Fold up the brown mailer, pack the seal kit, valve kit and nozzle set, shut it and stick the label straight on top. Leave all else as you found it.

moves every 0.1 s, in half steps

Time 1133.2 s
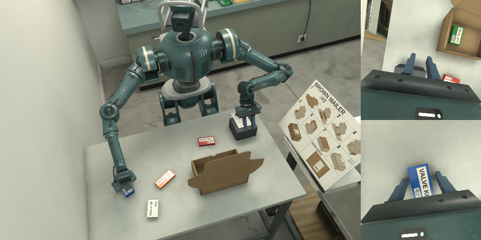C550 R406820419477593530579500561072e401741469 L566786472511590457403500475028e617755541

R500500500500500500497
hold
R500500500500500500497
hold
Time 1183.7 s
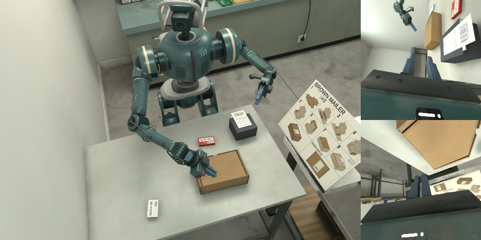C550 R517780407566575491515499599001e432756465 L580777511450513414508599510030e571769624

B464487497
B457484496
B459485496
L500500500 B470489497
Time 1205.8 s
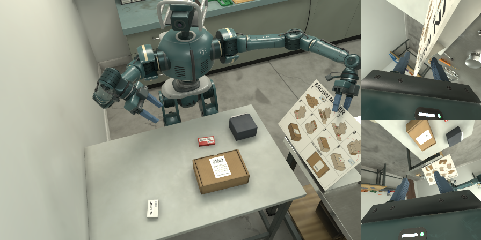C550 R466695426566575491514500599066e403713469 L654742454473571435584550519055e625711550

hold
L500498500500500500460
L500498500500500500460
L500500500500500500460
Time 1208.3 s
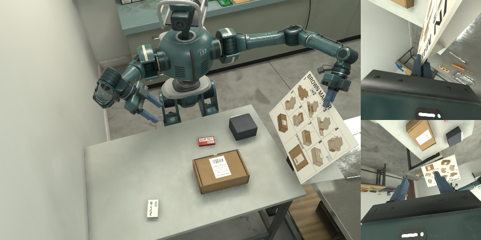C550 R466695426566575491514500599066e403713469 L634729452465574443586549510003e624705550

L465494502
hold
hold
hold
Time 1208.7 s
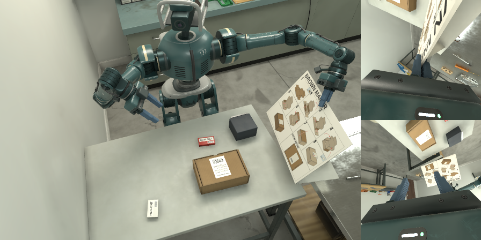C550 R466695426566575491514500599066e403713469 L632729452464574443587549508003e624706551

hold
B499497500
B499490500
B498483500
B498476500
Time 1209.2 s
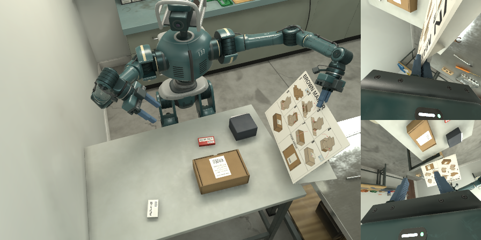C550 R463695425566575491514500599066e400713469 L628729452463574443587549508003e620706551

B497471500
B497468500
B497467499
B497466499
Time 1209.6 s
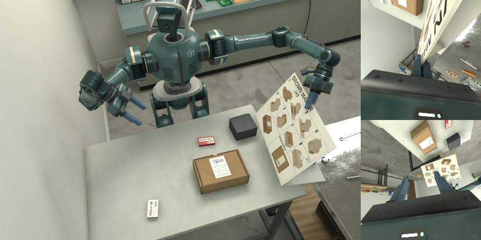C550 R449695423566575491514500599066e387713467 L615729450464574443587549508003e607706548

B497468500
B497471500
B497476500
B498482500
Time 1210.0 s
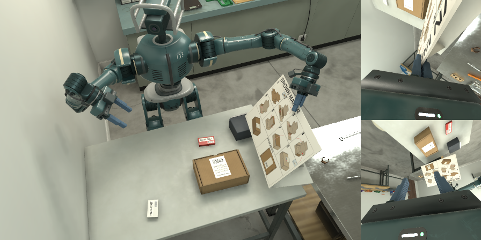C550 R436695421566574491514500599066e374713465 L602729448464574443587549508003e594706547

B499489500
hold
hold
hold
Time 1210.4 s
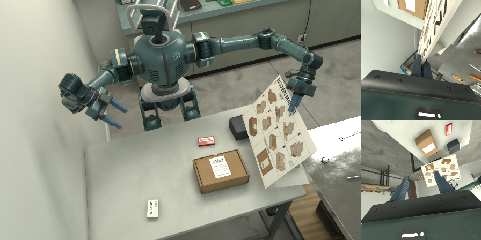C550 R434695421566575491514500599066e371713465 L599729447464574443587549508003e592706546

hold
hold
L466498490500510500500
L434498480500522500500
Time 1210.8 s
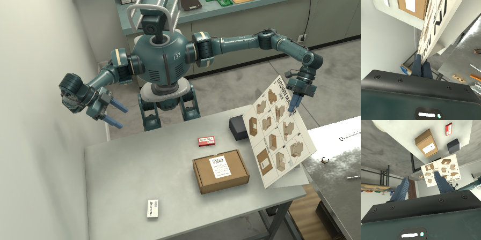C550 R434695421566575491514500599066e371713465 L597729447462574444587549506003e592706546

L407498471499530503500
L395498470499532503500e488488463
L390498473500532500500e486484458
L391498474500532500500e483486457
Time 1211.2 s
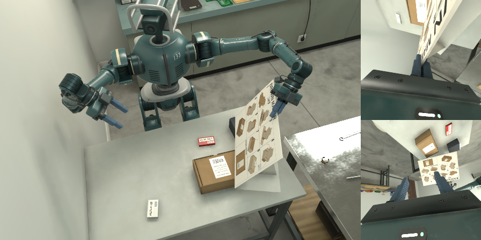C550 R434695421566575491514500599066e371713465 L579729441451574453586550489003e589703538

L392500476500532500500e481490454
L391498479498532501500e480492452
L390498482500532500500e476490452
L391498483501530502500e472490449
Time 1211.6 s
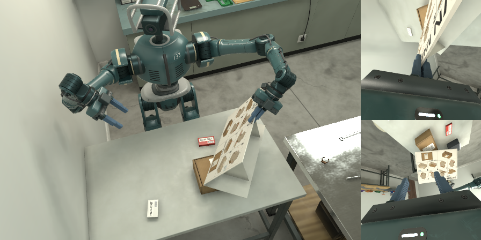C550 R434695421566575491514500599066e371713465 L553729436441574467580549466003e585701528

L392498485501530502500e468488449
L393498487500528500500
L391498488500528500500
L390498491499528503500e462510443
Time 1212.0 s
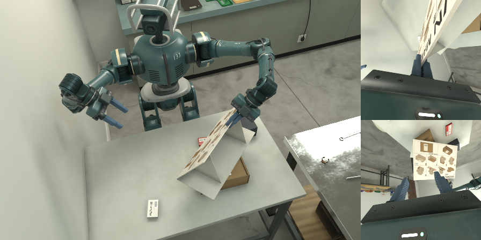C550 R434695421566575491514500599066e371713465 L532729433436574479573549452003e577699517

L391500492501528502500
L393498496500526500500
L391498501500526500500e452512446
L393500505501526502500e450512449
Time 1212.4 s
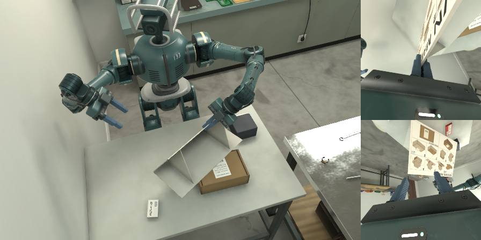C550 R434695421566575491514500599066e371713465 L506729432433574494560549436003e567702505

L392502508501526502500e443502453
L391502510499524503500
L391500515501524502500
L393502518501524502500e437514460
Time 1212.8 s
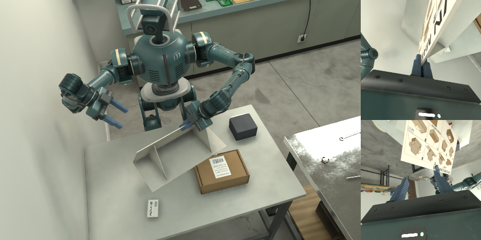C550 R434695421566575491514500599066e371713465 L482730434433574507546549426003e555702495

L394502520500522500500
L395504524500522500500
L395504526501520502500
L396506530501518502500
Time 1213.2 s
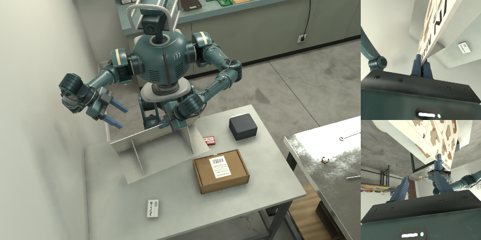C550 R434695421566575491514500599066e371713465 L460731439435574518533549420003e540704488

L398510533501514502500e436500483
L403516538501512502500e439498486
L406528541500508500500
L412540542500508500500
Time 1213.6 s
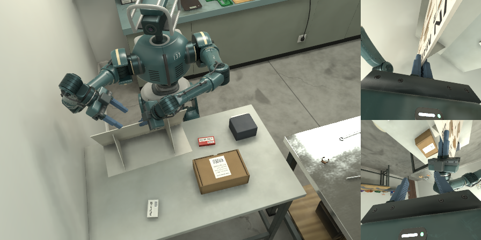C550 R434695421566575491514500599066e371713465 L441734446437574524526549417003e527705485

L417550544503508501500
L420554545503506501500
L424562545502506499500e455520496
L432564543500506500500
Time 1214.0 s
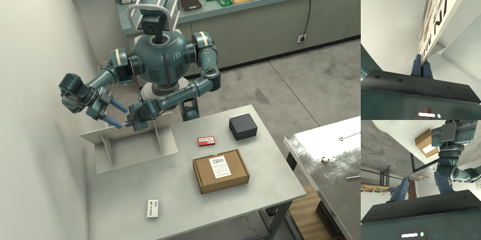C550 R434695421566575491514500599066e371713465 L423745455438574526522549416003e517710484

L447568533
L463564523
L479554515
L488540508
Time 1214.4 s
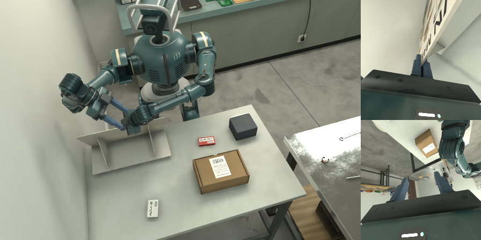C550 R434695421566575491514500599066e371713465 L412759462438574527520549415003e512717483

L497526504
L500516500
L502510499
hold
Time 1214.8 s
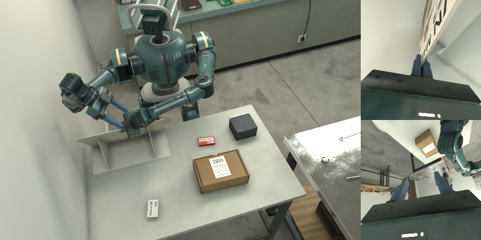C550 R434695421566575491514500599066e371713465 L411764463438573528520550416003e511719483

hold
hold
L500510500499502498540
L500510500499502498540
L499506498500500500538
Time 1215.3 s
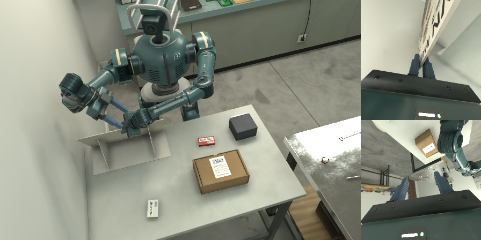C550 R434695421566575491514500599066e371713465 L411765463439574529520550416015e511720483

hold
hold
hold
hold
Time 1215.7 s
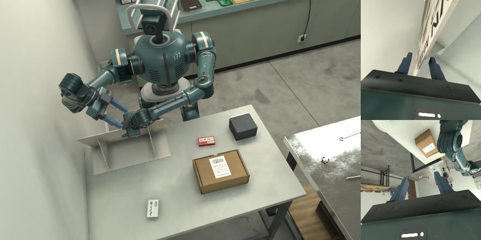C550 R434695421566575491514500599066e371713465 L411765463439574528520550416044e511720483

hold
L504496498
L515476490e509484500
L530454480e519470502
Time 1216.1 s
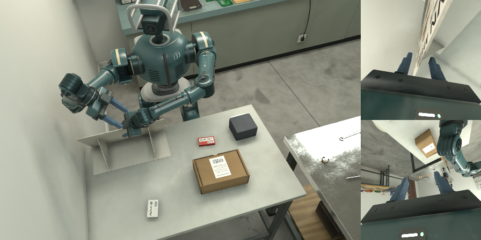C550 R434695421566575491514500599066e371713465 L413762461439574528521549416044e512718483

L542434472
L545426469
L540426469
L533438472
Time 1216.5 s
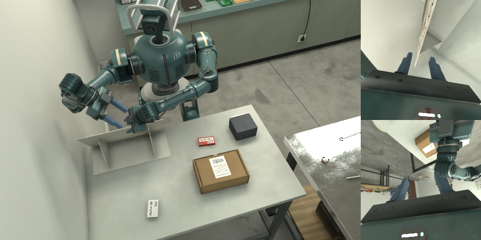C550 R434695421566575491514500599066e371713465 L422746455439574528521549416044e516712483

L519464484
L506486495
hold
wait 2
L500502500
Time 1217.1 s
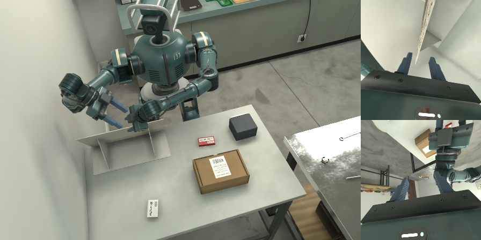C550 R434695421566575491514500599066e371713465 L424743453439574528521549416044e517710484

L500504500
hold
hold
hold
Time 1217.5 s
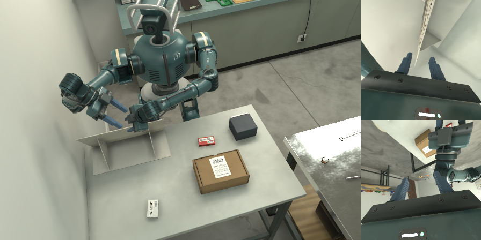C550 R434695421566575491514500599066e371713465 L424744453439574528520550416044e517710484

hold
hold
hold
hold
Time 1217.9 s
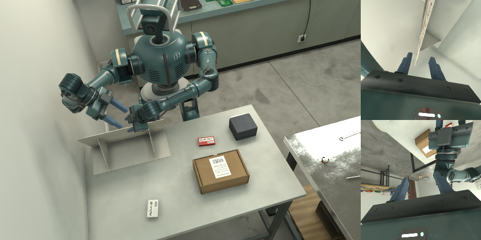C550 R434695421566575491514500599066e371713465 L424744453439574528521550416044e517710484

hold
hold
hold
hold
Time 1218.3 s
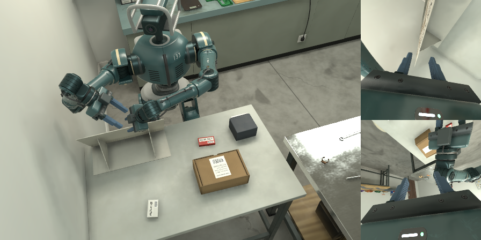C550 R434695421566575491514500599066e371713465 L424744453439574528521550416044e517710484

done
